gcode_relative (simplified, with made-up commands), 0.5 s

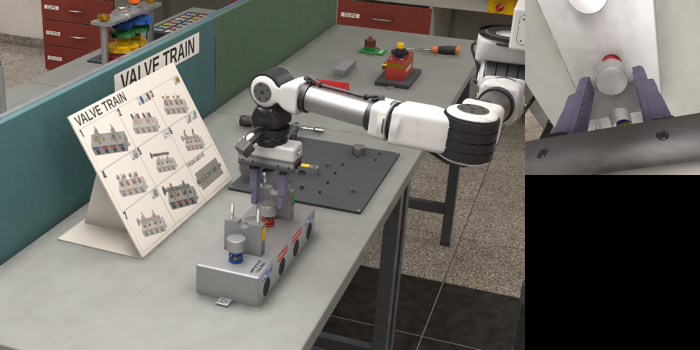R 628 311 974, 0 -1 -100, 100 -3 0, 42. Base. Camera 146 1753 1671, 30 -87 -39, -94 -34 3

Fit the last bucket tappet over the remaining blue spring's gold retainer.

G91 G1 X-4.1 Y-54.7 Z63.7 A0.0 B0.0 C0.0 S45.1
